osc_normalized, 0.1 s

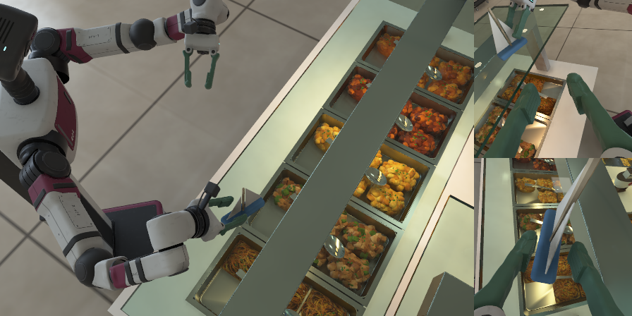R 531 -405 61, 69 32 -64, 42 -91 0, 40. L 503 -71 146, -26 -85 -47, -96 27 4, 35. Camera 482 -751 954, 8 48 -87, 98 -19 -1

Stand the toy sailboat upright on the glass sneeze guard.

[-0.049, -0.022, 0.044, 0.000, 0.000, 0.000, 0.20, 0.000, 0.000, 0.000, 0.000, 0.000, 0.000, 0.30]
